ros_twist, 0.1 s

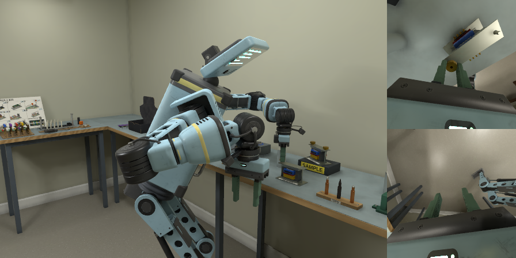R 228 -503 170, 0 0 -100, -88 47 0, 49. L 451 135 97, 0 0 -100, -14 -99 0, 24. Base. Camera 157 -1325 541, -9 97 -20, 100 9 -1

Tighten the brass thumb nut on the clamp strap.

right_twist: {linear: {x: 0.000, y: 0.000, z: 0.000}, angular: {x: 0.00, y: 0.00, z: 0.00}}
right_gripper: {position: 0.049}
left_twist: {linear: {x: 0.000, y: 0.000, z: 0.000}, angular: {x: 0.01, y: 0.01, z: -2.13}}
left_gripper: {position: 0.000}
cmd_vel: {linear: {x: 0.000, y: 0.000}, angular: {z: 0.00}}
